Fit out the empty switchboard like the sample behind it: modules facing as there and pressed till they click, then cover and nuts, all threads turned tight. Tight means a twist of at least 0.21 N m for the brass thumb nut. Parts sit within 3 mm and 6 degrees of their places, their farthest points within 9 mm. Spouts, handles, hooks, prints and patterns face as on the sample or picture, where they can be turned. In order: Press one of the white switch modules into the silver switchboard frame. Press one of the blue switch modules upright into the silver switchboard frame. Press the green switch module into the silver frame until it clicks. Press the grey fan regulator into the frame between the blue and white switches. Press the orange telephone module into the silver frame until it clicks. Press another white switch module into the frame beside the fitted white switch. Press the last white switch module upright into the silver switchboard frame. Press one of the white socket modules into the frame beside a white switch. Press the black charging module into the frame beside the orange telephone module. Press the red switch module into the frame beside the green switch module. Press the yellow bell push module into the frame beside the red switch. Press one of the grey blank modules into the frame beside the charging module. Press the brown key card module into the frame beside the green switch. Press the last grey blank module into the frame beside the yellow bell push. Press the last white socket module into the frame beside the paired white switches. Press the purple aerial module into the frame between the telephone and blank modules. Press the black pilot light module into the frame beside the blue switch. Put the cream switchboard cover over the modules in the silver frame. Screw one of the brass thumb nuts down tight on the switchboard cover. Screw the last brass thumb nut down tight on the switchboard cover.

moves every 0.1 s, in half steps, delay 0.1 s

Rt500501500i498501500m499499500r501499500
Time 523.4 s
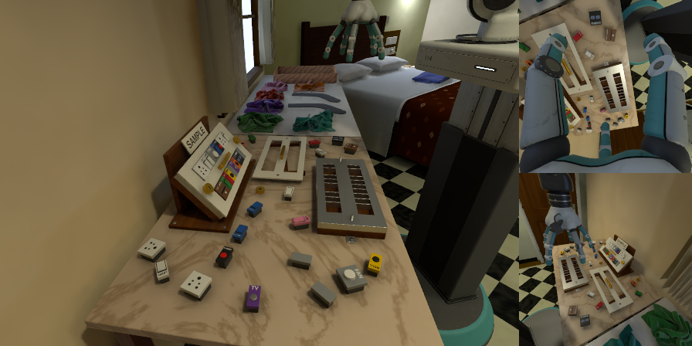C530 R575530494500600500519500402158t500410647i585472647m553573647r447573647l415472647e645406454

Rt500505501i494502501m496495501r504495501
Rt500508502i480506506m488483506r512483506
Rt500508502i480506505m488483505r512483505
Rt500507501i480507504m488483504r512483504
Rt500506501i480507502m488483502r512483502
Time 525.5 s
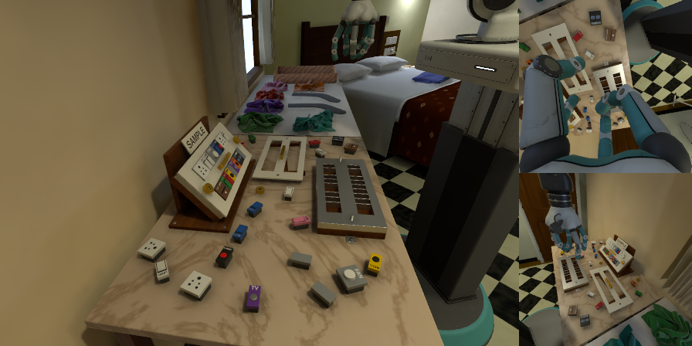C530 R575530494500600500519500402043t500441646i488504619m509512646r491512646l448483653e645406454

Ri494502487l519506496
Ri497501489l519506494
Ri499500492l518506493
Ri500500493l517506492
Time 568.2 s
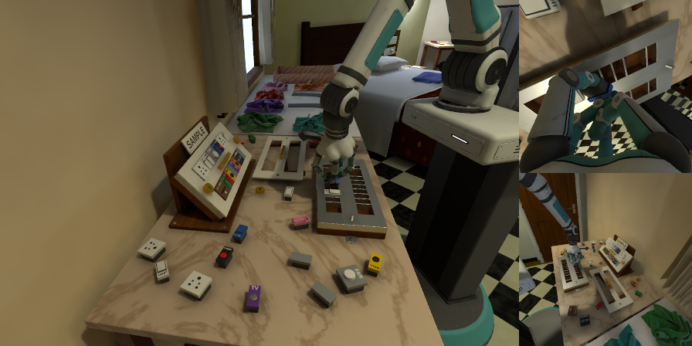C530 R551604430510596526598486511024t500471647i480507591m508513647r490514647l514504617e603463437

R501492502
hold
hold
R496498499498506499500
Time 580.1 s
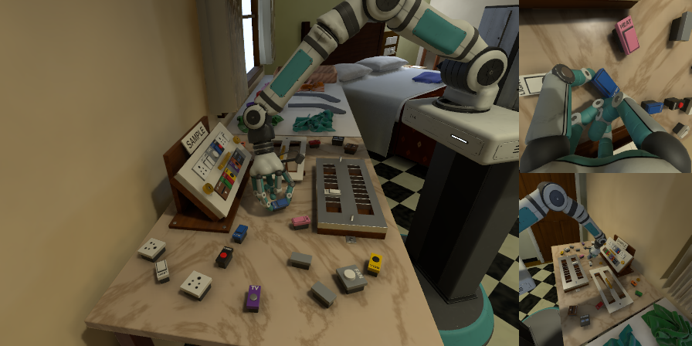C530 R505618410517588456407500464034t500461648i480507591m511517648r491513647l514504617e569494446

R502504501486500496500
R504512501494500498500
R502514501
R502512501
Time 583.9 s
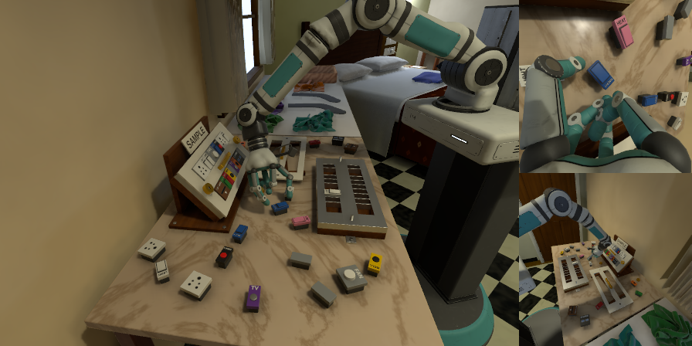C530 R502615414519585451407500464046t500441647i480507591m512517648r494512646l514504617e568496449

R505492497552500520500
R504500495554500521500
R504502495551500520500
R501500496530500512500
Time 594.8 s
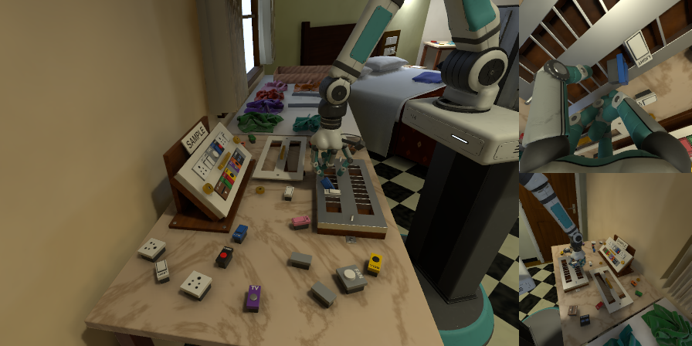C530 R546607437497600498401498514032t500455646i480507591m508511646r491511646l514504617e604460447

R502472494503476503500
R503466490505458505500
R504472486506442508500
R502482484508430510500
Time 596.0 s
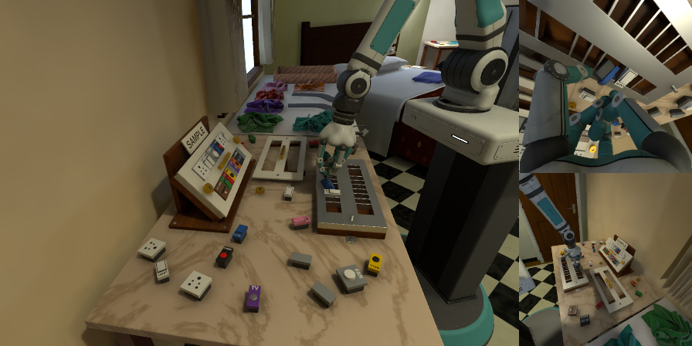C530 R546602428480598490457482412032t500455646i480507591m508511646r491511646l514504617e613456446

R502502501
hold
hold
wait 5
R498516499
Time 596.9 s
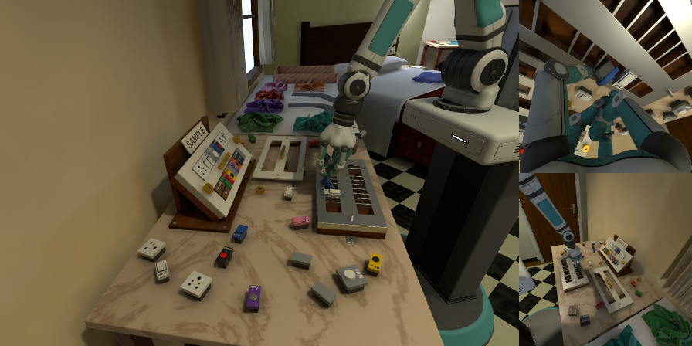C530 R546603427480597489461482410032t500455646i480507591m508511646r491511646l514504617e613456446

R494532498
R494532498
R498522499
R501512502
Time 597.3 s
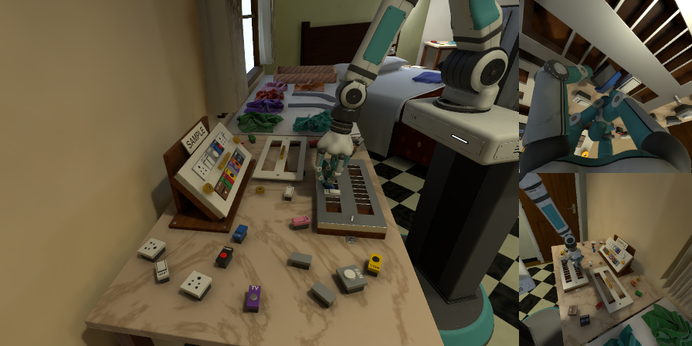C530 R545609427480597489461482410032t500455646i480507591m508511646r491511646l514504617e607459445

R501504504
hold
R501500502
hold
hold
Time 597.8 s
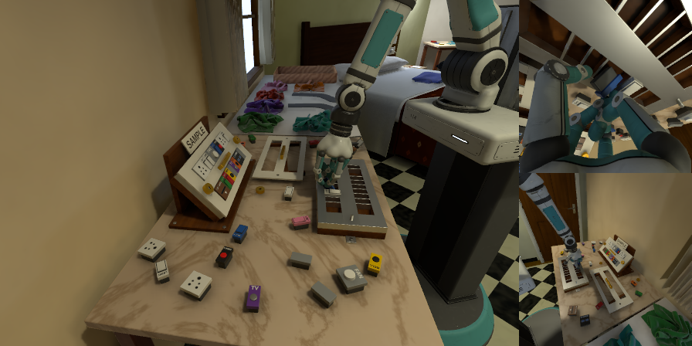C530 R545610427480597489461482410032t500455646i480507591m508511646r491511646l514504617e605460444

Rt500503501
Rt500501502
Rt500501502
Rt500501501
Rt500503501
Rt500504500
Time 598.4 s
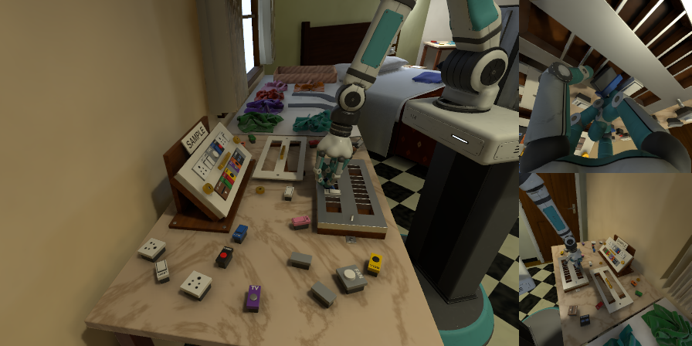C530 R545610427480597489461482410031t500457648i480507591m508511646r491511646l514504617e605460444

Rt500504500
Rt500505500
Rt500505500
Rt500505499
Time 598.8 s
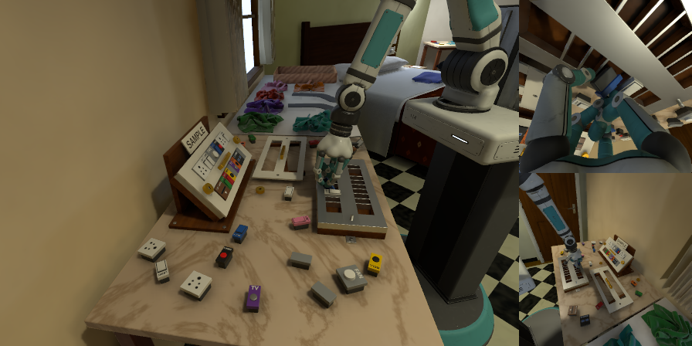C530 R545610427480597489461482410028t500462648i480507591m508511646r491511646l514504617e605460444

Rt500505499
Rt500505499
Rt500505499
Rt500507498
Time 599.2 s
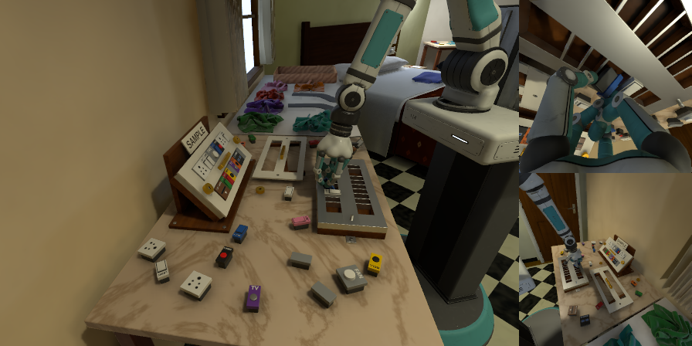C530 R545610427480597489461482410025t500467648i480507591m508512647r491512646l514504617e605460444

Rt500507497
Rt500507498r501498500
Rt500507498m499496499r500497500
Rt500507497m499495498
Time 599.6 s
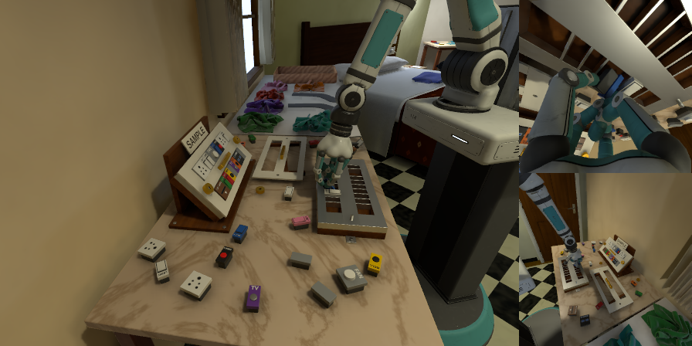C530 R545610427480597489461482410025t500471647i480507591m509513647r491513647l514504617e605460444

hold
hold
hold
hold
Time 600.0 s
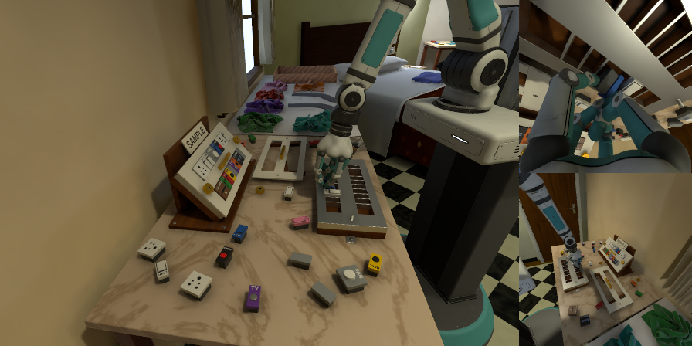C530 R545610427480597489461482410024t500471647i480507591m509513648r491513648l514504617e605460444

R501496502
R501494502
R502490501
R502484501
R501476502
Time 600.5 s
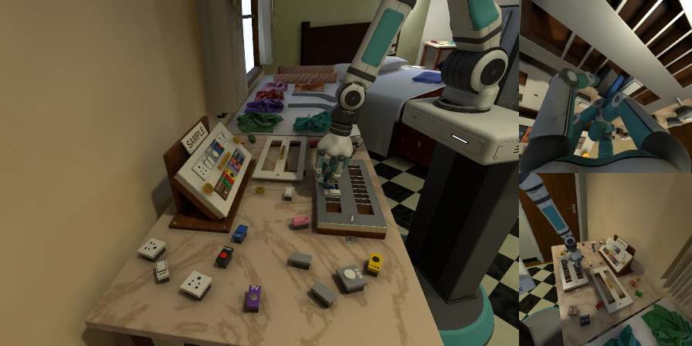C530 R545609427480597489461482410024t500472647i480507591m509514648r491513648l514504617e606459445

R501470502
R501466502
R501466502
R501478502
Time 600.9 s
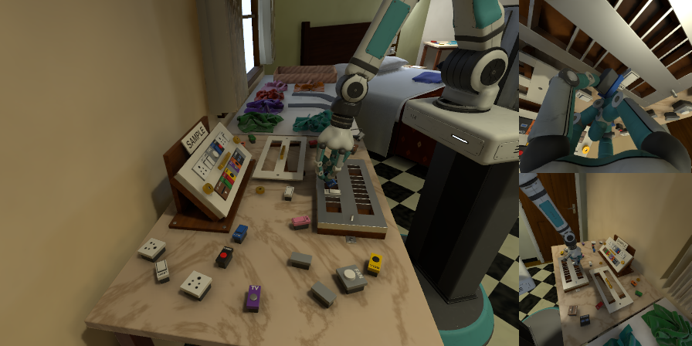C530 R545603427480597489461482410024t500472647i480507591m509514648r491513648l514504617e611457446

hold
hold
hold
hold
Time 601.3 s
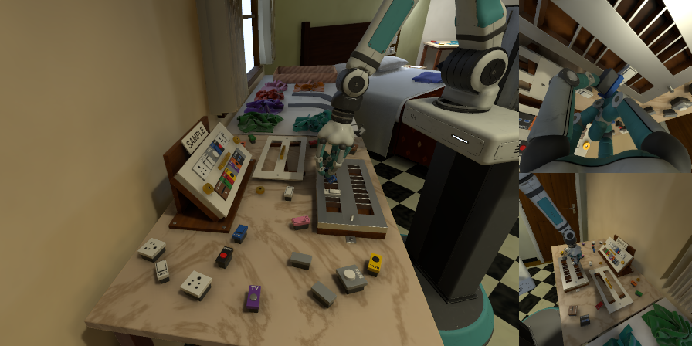C530 R545601427480597489461482410024t500472647i480507591m509514648r491513648l514504617e614456446

R496496499499506498500
R489496495497516495500
R476496489498534493500
R462494486494550490500
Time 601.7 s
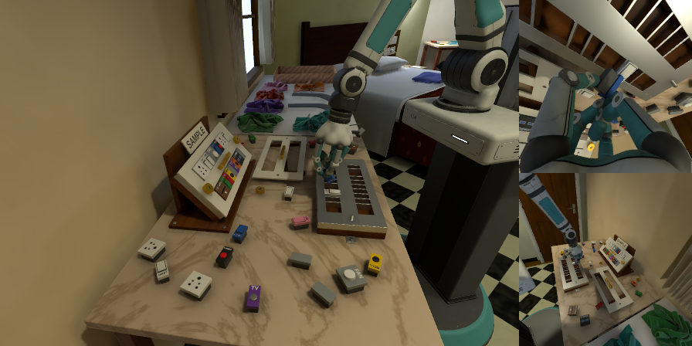C530 R543601426481598490452482414024t500472647i480507591m509514648r491513648l514504617e613456446

R451492483493564488500
R448494480491572487500
R446496479487574488500
R446500479484574489500
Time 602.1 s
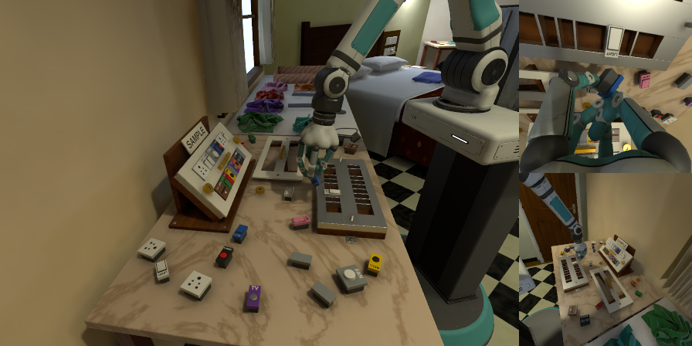C530 R532600421486599492416484449024t500472647i480507591m509514648r491513648l514504617e606460443

R448512480483574493500
R448524480485574496500
R448530480484574498500
R448532480482574499500
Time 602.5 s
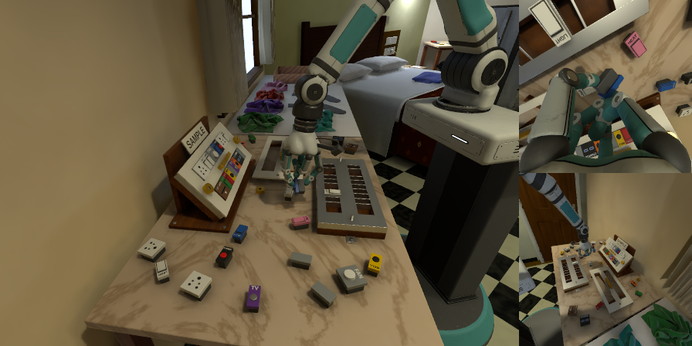C530 R519604416486598488401487505024t500472647i480507591m509514648r491513648l514504617e596466441

R448532480481574503500
R448532480482574505500
R451532481486570507500
R457532482488562507500
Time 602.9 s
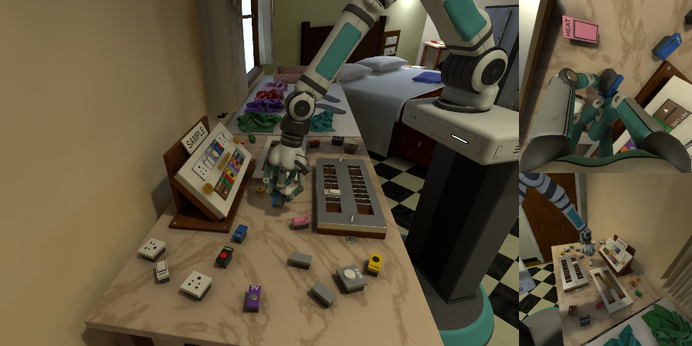C530 R507611411477596486420489559024t500472647i480507591m509514648r491513648l514504617e587473438

R470524488490544508500
R483514493494528507500
R492504498
hold
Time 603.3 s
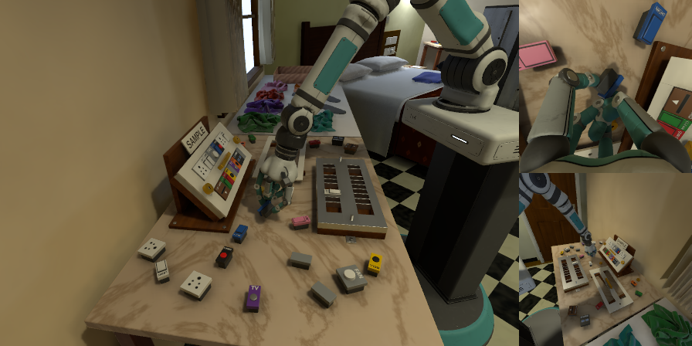C530 R501616408469594488441491580024t500472647i480507591m509514648r491513648l514504617e583479435

hold
hold
R501508502500502500500
R501520502
R501520502
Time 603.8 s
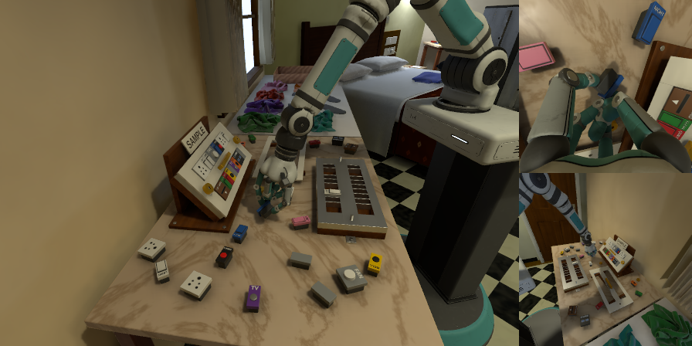C530 R501617408469594489442491581024t500472647i480507591m509514648r491513648l514504617e582479434

R501514502
R501510502
R501508502t500507497r500498499
Rm500496498
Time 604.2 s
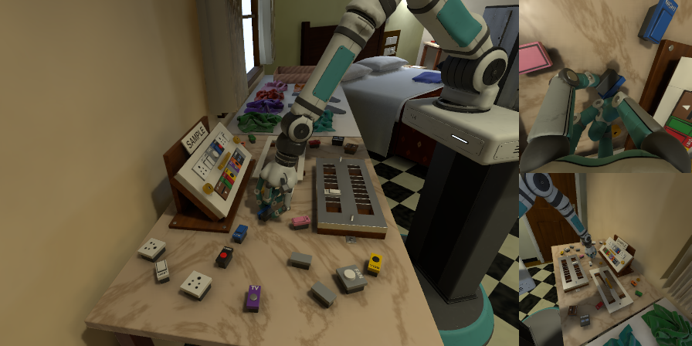C530 R501621408469594489442490581024t500472646i480507591m508513647r491513648l514504617e581482434

Rr499497498
hold
Rt500507497r500495498
Rt500497499m501502500r497500500
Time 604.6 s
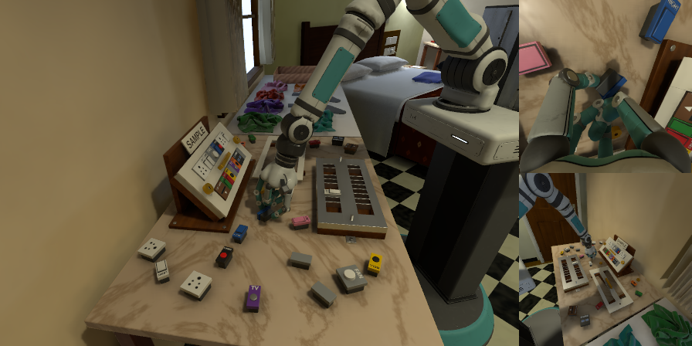C530 R501622408469594489442490581025t500472646i480507591m508514647r490514648l514504617e580482434

Rt500498499r497501500
Rt500498498r498501500
Rt500497499m502501500r499502500
Rt500494501m502501500r500503500
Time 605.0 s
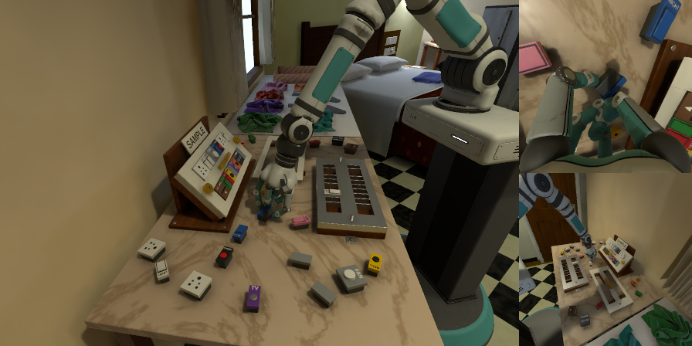C530 R501622408469594489442490581029t500470645i480507591m509516647r488514648l514504617e580482434

Rt500492502m502501500
Rt500492502m502501500
Rt500493501m502501500r499502500
Rt500493501m502501500
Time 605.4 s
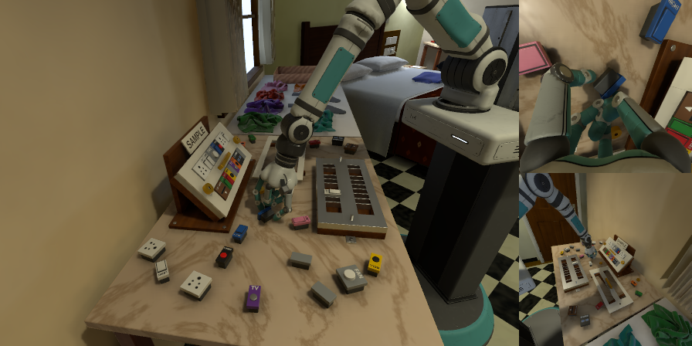C530 R501622408469594489442490581037t500462646i480507591m511517647r488517648l514504617e580482434

Rt500494501r499502500
Rt500494500
Rt500494499r500500499
Rt500495499
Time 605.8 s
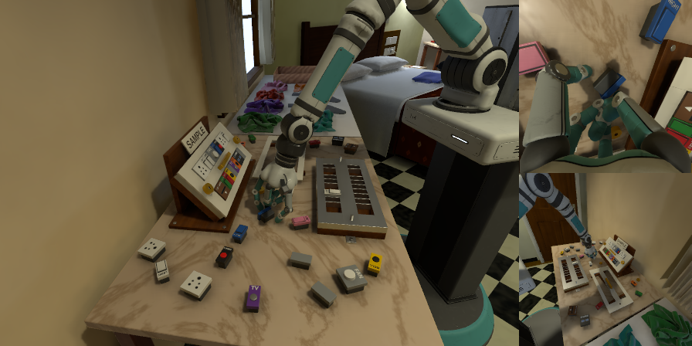C530 R501622408469594489442490581045t500454647i480507591m513518647r487519648l514504617e580482434

Rt500494499
R503490503t500495500
R507482504
R511472505
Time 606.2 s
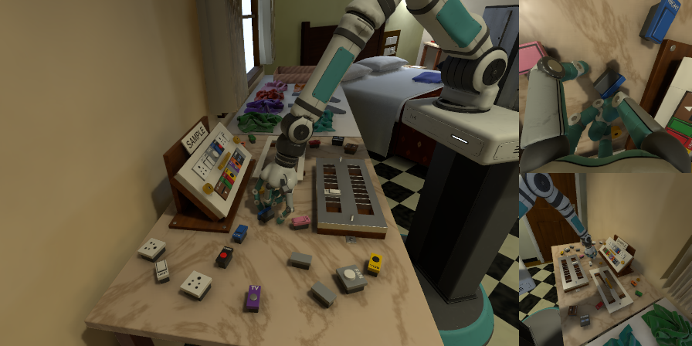C530 R501621409469594489442490581049t500447646i480507591m513518647r487518647l514504617e581481434

R511466505501496498500
R503470503502482494500
R496478501505464491500
R490484497504452493500
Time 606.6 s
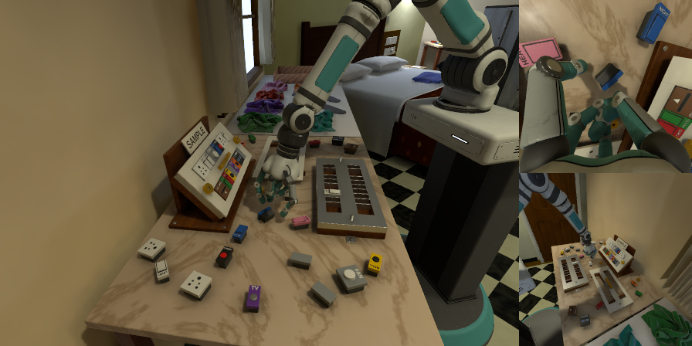C530 R502615409471595488437491577050t500446646i480507591m513518647r487518647l514504617e584478435

R488486497502444494500
R488488497497440495500
R488492497494438498500
R486496498492436500500
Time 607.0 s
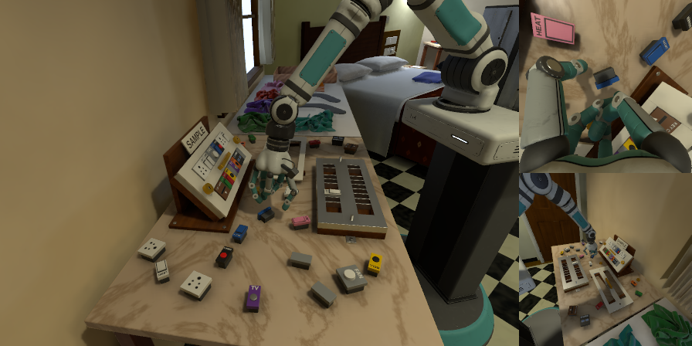C530 R500612408483596479411494545050t500445646i480507591m513518647r487518647l514504617e581480438

R484498498488430499500
R483502495485422496500
R482504497483418493500
R482508497482422491500
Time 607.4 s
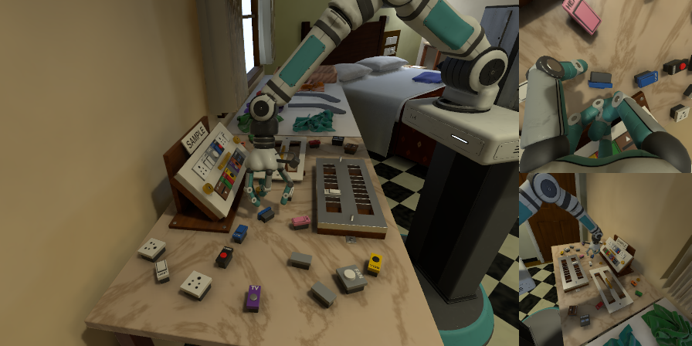C530 R497612406500594466400497493050t500445646i480507591m513518647r487518647l514504617e574488441

R486510496484430491500
R489508495486442490500
R493504496490458491500
R496504499495472495500
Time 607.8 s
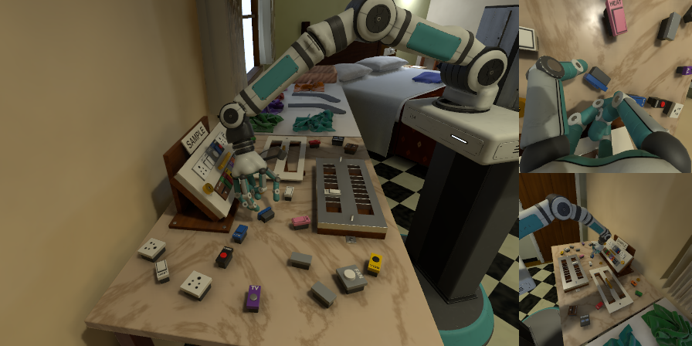C530 R494614405526589462418500443050t500445646i480507591m513518647r487518647l514504617e564506442

R498500499497484497500
R500498500498494499500
hold
hold
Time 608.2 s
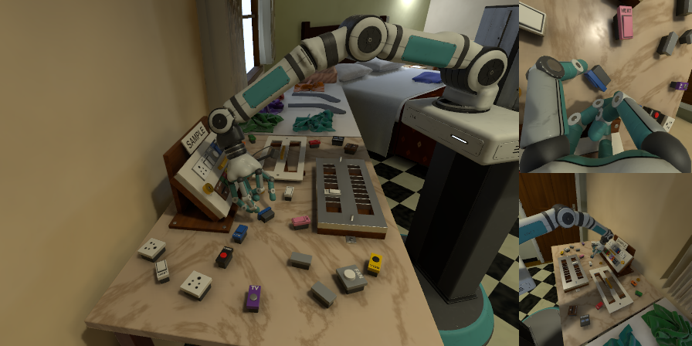C530 R493615405534587464427500432050t500445646i480507591m513518647r487518647l514504617e562514441

hold
R510516494
R516534488
R514532487
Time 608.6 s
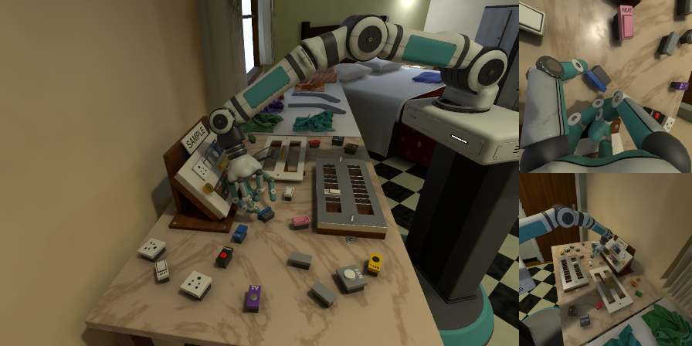C530 R494616404534587464427500432050t500445646i480507591m513518647r487518647l514504617e562514441

R511520491
hold
hold
R501498502
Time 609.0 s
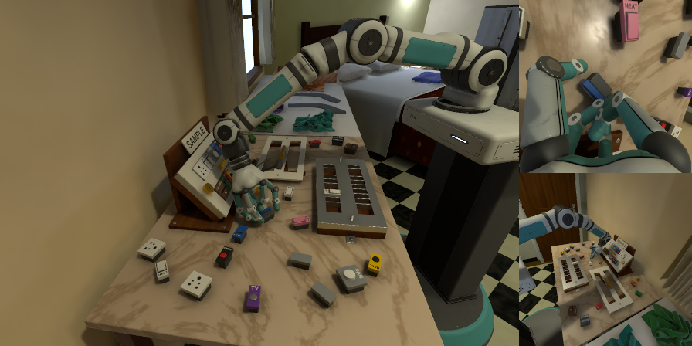C530 R496622401534587464427500432050t500445646i480507591m513518647r487518647l514504617e562516439

hold
Rt500505500m499499500r501498500
hold
hold
Rt500504500m499499500r501498500
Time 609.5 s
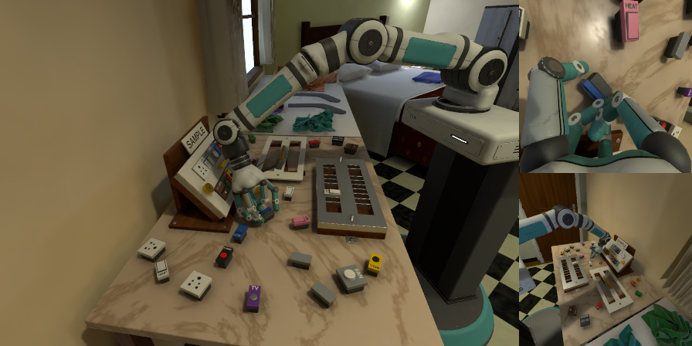C530 R496622402534587464427500432046t500449646i480507591m513517647r488517647l514504617e562516439

Rt500504500m499498500
Rt500504500r501498500
Rt500504500m499498500
Rt500504500m499499500r501499500
Rt500504500m499499500r501499500
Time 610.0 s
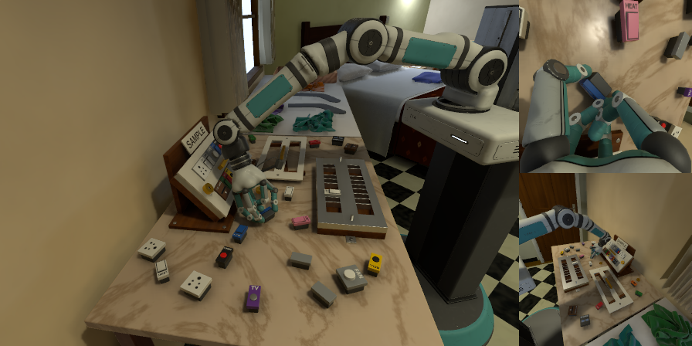C530 R496622402534587464427500432039t500455646i480507591m512515647r489515647l514504617e562516439

Rt500504500m499499500
Rt500505500m499499500
Rt500505499m499499500r501498500
Rt500507499m499498500
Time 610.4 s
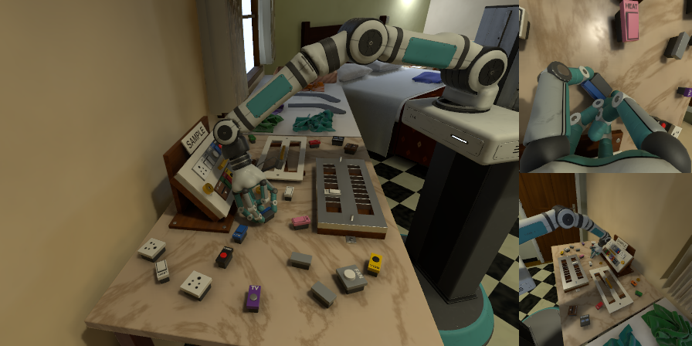C530 R496622402534587464427500432036t500459647i480507591m510514647r489516647l514504617e562516439

Rr500498500
Rt500506498m498498499r499497500
Rt500506499m498497499
Rt500506498m497497498
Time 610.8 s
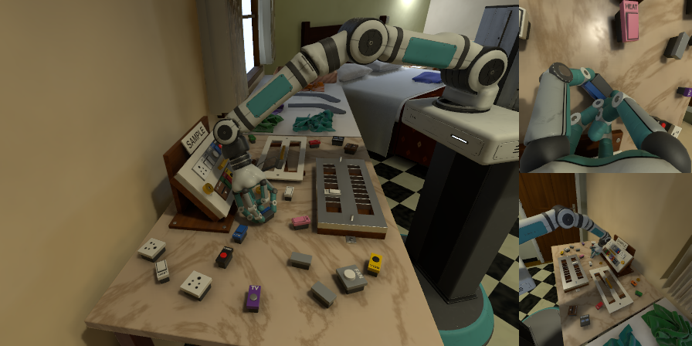C530 R496621402534587464427500432034t500461647i480507591m510513647r489516648l514504617e562516439

Rr499496499
Rm497496497
hold
hold
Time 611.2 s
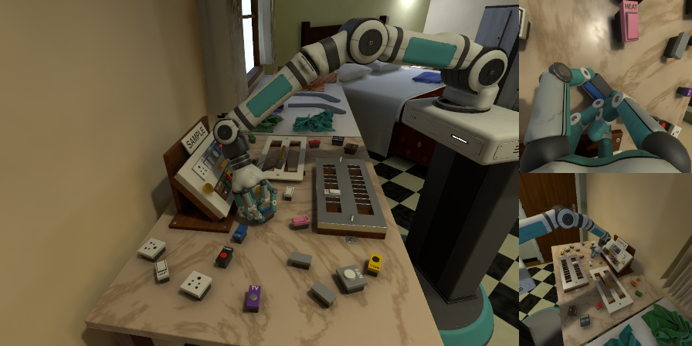C530 R496621402534587464427500432033t500460646i480507591m508513647r489516648l514504617e562516439

hold
hold
R501484502
R501472502501500502500
R502478501505500505500
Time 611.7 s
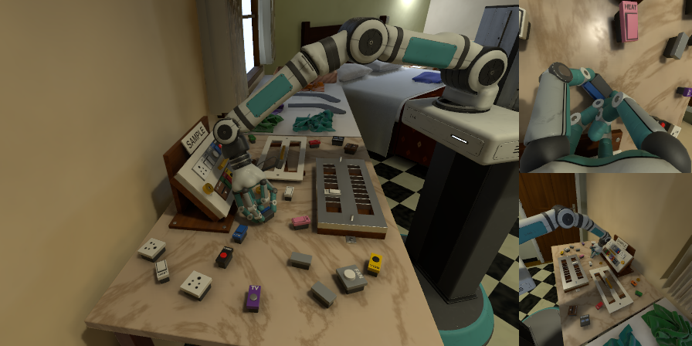C530 R496620402534587464427500432034t500461646i480507591m508513647r488516649l514504617e562515439

R504490499511500511500
R504494499521500520500
R505494497530500527500
R507496496539500533500
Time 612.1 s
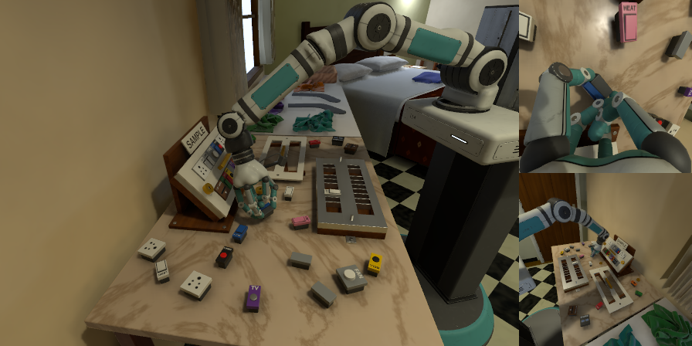C530 R496618402526592472427500432034t500461646i480507591m508513647r488516649l514504617e565506437

R508496494543500539500
R508496494543500541500
R507498496543500541500
R507498496543500539500
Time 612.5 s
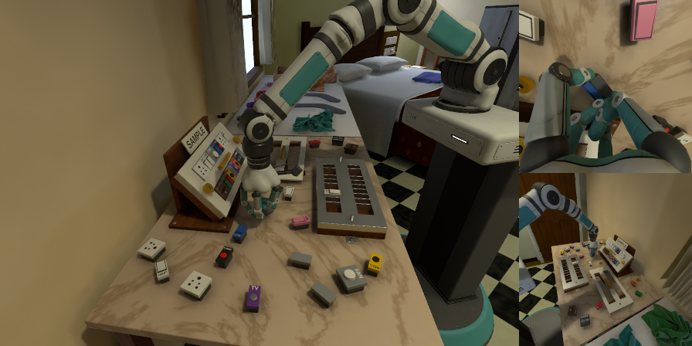C530 R497618401499600502426500432034t500461646i480507591m508513647r488516649l514504617e574493428

R508500494541500538500
R505500495540500538500
R505502497537500533500
R504502499530500527500
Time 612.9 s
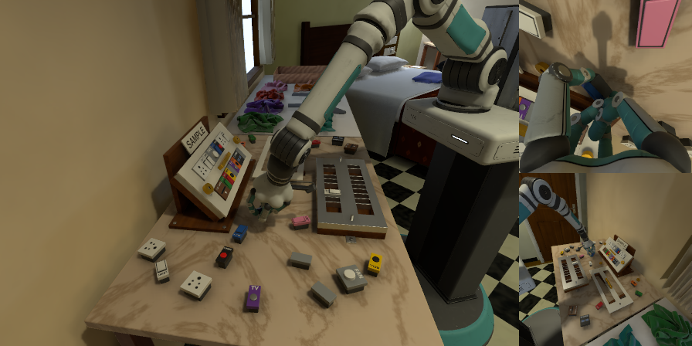C530 R497618401471590532427500432034t500461646i480507591m508513647r488516649l514504617e580491417

R502500499521500520500
R502504501513500512500
R501510502505500505500
R501514502
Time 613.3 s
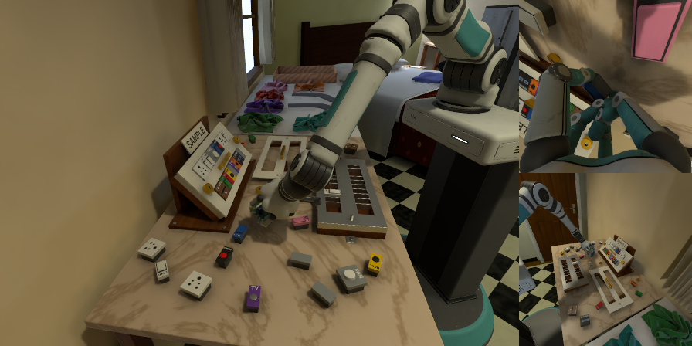C530 R497618400458578546427501432034t500461646i480507591m508513647r488516649l514504617e582495411

R501512502
R501510502
R501508502
R501508502
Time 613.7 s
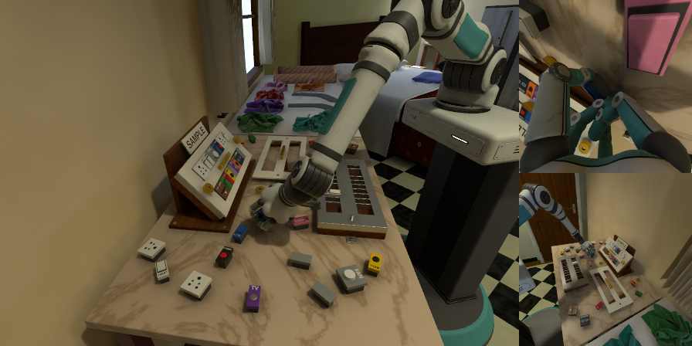C530 R497622400457578546427500432034t500461646i480507591m508513647r488516649l514504617e581497410

R501506502
R501506502
hold
R501504502t500503501
